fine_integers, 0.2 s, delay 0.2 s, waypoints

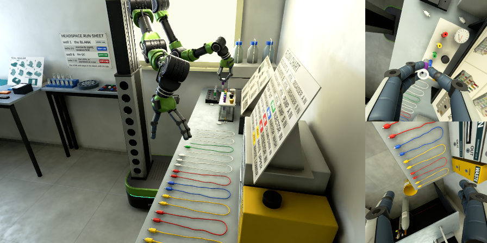R 342 -879 322, 17 -27 -95, 91 -33 26, 126, tips 0 -75 146, 12 74 147, -12 74 147. L 552 -54 260, -11 -1 -99, 97 22 -11, 4, tips 0 10 145, 12 -11 146, -12 -11 147. Base. Camera 499 -1583 757, -13 87 -47, 99 13 -3
34177,-87903,32194,23286,15870,-178,12610,0,-7485,14559,1151,7364,14673,-1152,7364,14673,55237,-5423,25992,-19142,-23829,1166,362,0,1003,14523,1152,-1078,14601,-1151,-1059,14679,0,0,0

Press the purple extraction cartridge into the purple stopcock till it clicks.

34109,-87915,32249,23281,15869,-170,12610,0,-7483,14560,1152,7360,14675,-1152,7360,14675,56465,-11513,25792,-20281,-23050,1175,0,0,97,14173,1151,-431,14353,-1151,-196,14359,8,-42,0
